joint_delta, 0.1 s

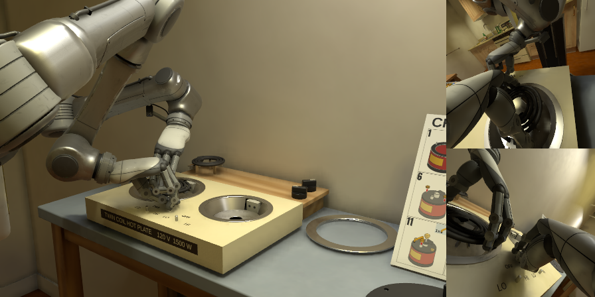R joints 119 3 -117 115 -107 102 -12, 471 -41 76, 44 -30 -85, 70 -47 53, 0, tips 19 49 129, 28 56 136, 5 40 128, -11 47 59. L joints 63 37 -47 96 115 -100 -61, 529 81 76, -17 7 -98, 72 69 -7, 104, tips 8 14 130, 26 -119 131, 7 -122 132, -10 -120 129. Torso joints 635. Base. Camera -81 -773 412, 67 70 -23, 72 -70 -2

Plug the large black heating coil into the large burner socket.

R498500498499498499500501t498491501i499500500m502510506r500499502 L500501501502491504497500t493476502i494523505m502519502r502520504 B500500500
